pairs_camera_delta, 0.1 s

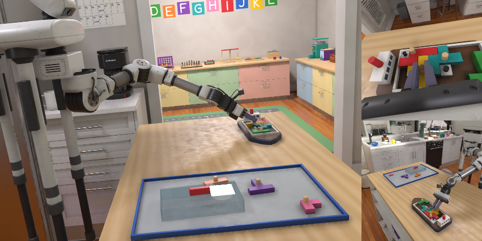R 344 -6 1697, 85 45 28, 19 24 -95, 13. Base. Camera 525, -9 -96 -26

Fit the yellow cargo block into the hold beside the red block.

position x=+0 y=+0 z=+0 grip=+15 | base forward=+0 left=+0 turn_left=+0.0
